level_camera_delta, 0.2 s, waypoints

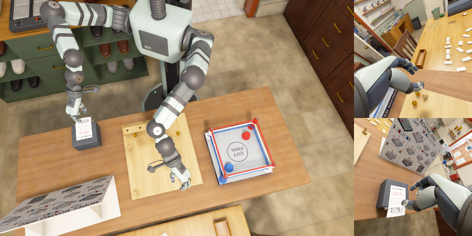R -437 944 426, 1 100 0, -38 0 -92, 19, tips 13 17 105, 13 61 105, 5 36 62, -8 34 55. L -7 964 133, -17 94 -28, -84 1 54, 31, tips 13 -18 104, 21 -61 106, 6 -61 105, -9 -34 55. Base. Camera 1137, -1 92 40, 100 1 0

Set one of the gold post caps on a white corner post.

R500500500500500500499t500500500i500500500m500500500r500500500 L504505501501499500501t500500500i500500500m500499500r500500500 B500500500
